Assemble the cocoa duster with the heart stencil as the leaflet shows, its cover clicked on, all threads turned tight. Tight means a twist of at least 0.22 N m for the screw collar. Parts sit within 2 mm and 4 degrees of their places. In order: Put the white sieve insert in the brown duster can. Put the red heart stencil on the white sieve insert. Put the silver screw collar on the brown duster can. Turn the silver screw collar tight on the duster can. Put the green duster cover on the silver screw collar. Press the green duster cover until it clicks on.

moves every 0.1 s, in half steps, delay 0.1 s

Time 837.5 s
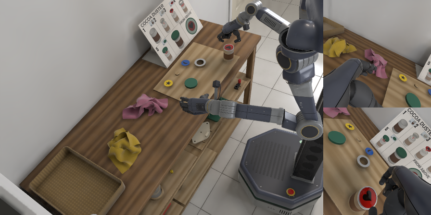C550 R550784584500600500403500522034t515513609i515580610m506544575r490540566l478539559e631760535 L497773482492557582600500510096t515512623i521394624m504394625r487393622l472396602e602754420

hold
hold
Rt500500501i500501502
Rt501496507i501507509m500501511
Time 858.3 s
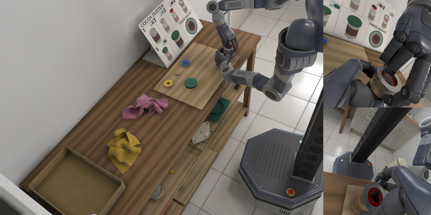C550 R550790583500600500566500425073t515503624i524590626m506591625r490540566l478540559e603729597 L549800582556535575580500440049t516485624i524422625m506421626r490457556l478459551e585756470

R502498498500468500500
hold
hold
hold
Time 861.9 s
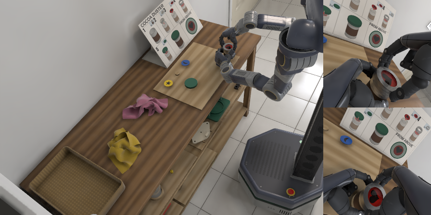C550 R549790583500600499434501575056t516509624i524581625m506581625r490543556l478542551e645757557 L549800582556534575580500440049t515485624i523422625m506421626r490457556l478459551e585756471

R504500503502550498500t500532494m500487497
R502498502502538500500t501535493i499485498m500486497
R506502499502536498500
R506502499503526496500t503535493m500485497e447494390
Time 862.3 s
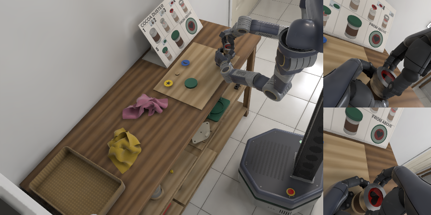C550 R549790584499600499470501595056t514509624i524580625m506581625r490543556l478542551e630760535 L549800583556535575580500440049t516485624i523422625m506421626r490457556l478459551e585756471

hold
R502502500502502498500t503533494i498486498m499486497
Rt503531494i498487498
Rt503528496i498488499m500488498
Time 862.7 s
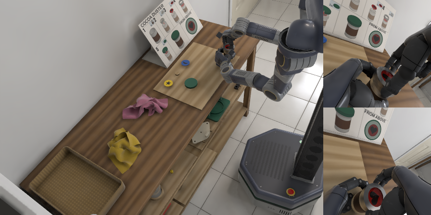C550 R549790584500600499475501597056t514509624i524580625m506581625r490543556l478542551e627759529 L549800582556534575580500440049t516485624i523422625m506421626r490457556l478459551e585756471

Rt501514499i499494499m500494499
R504500501500498500500t499500500i501500500m501500500
R504500501500496500500t499499500i500502500m500502500
R502498500502494500500t499498500i500503500m500503500
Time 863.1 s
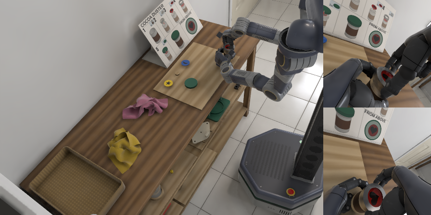C550 R550790584500600499474501597060t515506624i524581625m507582625r490543556l478542551e628760530 L549800582556534575580500440049t516485624i524422625m506421626r490457556l478459551e585756471

R502498498502486498500t499498500i500504500m500504500e514502515
R500498498500476500500t500494500i500509500m500508500r500499502l500499502
R500498498500468502500t500495500r500499503l500499503
R501498496500464500500t501498500r500498507l501498506
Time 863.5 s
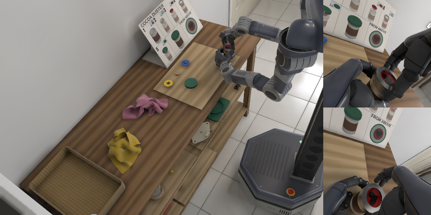C550 R549790584500600500461500592071t514502624i524588625m506588625r490542557l478541552e630760532 L549800582556535575580500441049t515485624i524422625m506421626r490457556l478459551e585756470

R503500496500456500500t501501500l500499504
R500498498500436500500l500500503
R500498498500418500500t500502500r500500502l500500502
R500498498502408502500t500501500r500500502
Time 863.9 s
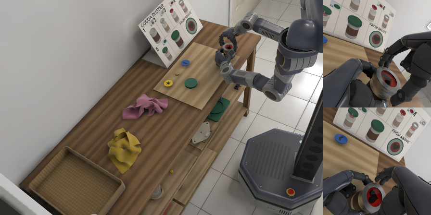C550 R549790583501600499422501562074t515502624i524591625m506590625r490540563l478540557e631759525 L549800582556534575580500441049t515485624i524422625m506421626r490457556l478459551e585756470

R500498498502404502500r500500502
R500498498500400500500r500500502l500500501
R501500496498396500500i500499500
R501502492498394500500e502496629
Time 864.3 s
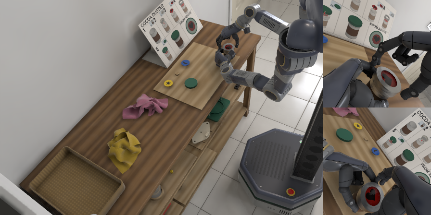C550 R549790584500600500400500493073t515502624i523590625m506590625r490540566l478540559e631760542 L549800582556534576581500441049t515485624i523422625m506421626r490457556l478459551e585756470

R503502494500394500500l501499501
R505502495500394500500
R503500494498394500500m500502500
R503498496498396500500
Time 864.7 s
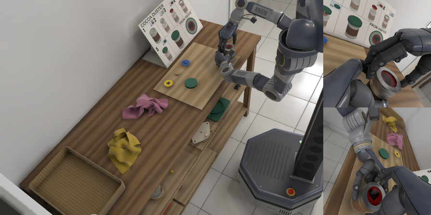C550 R549791583500600500436500423073t515502624i524590625m506591625r490540566l479539560e628755570 L549800582556534575580500441049t515485624i523422625m506421626r490457556l478459551e585756470

R503498496500398500500
R505498497500398500500
R505498497500396500500
R502498498500396500500e428438558
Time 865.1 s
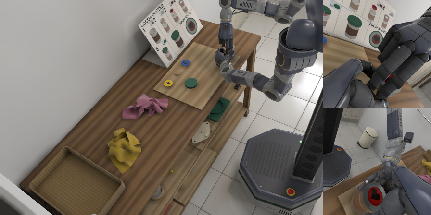C550 R550790583500600500500500400073t515502624i524590625m506591625r490540566l479539560e619746584 L549800582556535575580500441049t515485624i523422625m506421626r490457556l478459551e585756470

R502498498500398500500e432422561
R504498499500410500500e439420552
R504498499500426500500e448430537
R502498498500454500500
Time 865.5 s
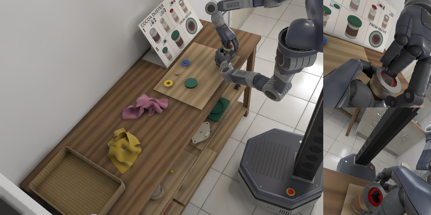C550 R550790583500600500566500425073t515502624i524590625m506591625r490540566l479539560e605731596 L549800582556535575580500440049t515485624i523422625m506421626r490457556l478459551e585756470

hold
R502500498
hold
hold
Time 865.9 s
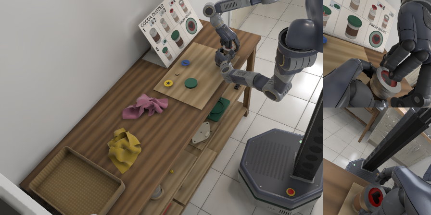C550 R550790583500600500576500435073t515502624i524590625m506591625r490540566l479539560e601726598 L549800582556535575580500441049t515485624i523422625m506421626r490457556l478459551e585756470

hold
R501498496500500500500
R501498494
hold
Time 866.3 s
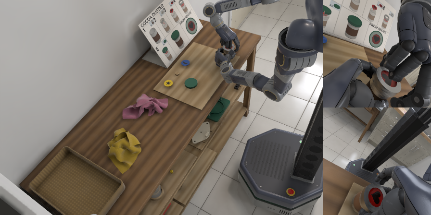C550 R550790583500600500576500435073t515502624i524590625m506591625r490540566l479539560e601726598 L549800582556535575580500440049t515485624i523422625m506421626r490457556l478459551e585756470

hold
hold
Rt500508500i500492500m500492500
Rt500503500i500498500m500499500
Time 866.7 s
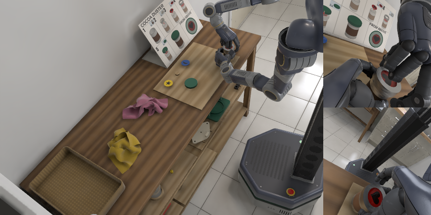C550 R550790583500600500576500435069t515504624i524588625m506589625r490540566l479539560e601727598 L549800582556535575580500441049t515485624i523422625m506421626r490457556l478459551e585756470

Rt500513500i500494500m500494500r500500498l500500499
Rt500499500i500495500m500495500r499500500l500501500
Rt500499500m500495500l500500501
Ri500496500m500495500r500500501l500500501
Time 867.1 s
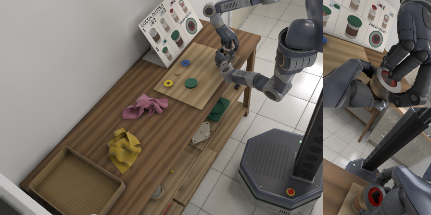C550 R550790583500600500576500435060t515507625i524582625m506583625r490540565l479539559e601726598 L549800582556535575580500440049t515486624i524422625m506421626r490457556l478459551e585756470

Rt500512500i500495500r500500499l500500499
Rt501525497i499490499m500491498r500500497l501500497
Rt502534494i499486498m500486497
Rr500500497l501500497
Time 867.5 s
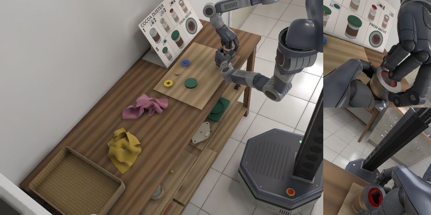C550 R550790583500600500576500435056t515509624i524580625m506582625r490540564l479539558e601727598 L549800582556535575580500440049t515486624i524422625m506421626r490457556l478459551e585756470

R501500496500514500500t502533493i498482497m500483496r500500497
R501500496500542500500l500500498
R501502496500570500500r500500497l500500498e546522503
R501502496500592500500
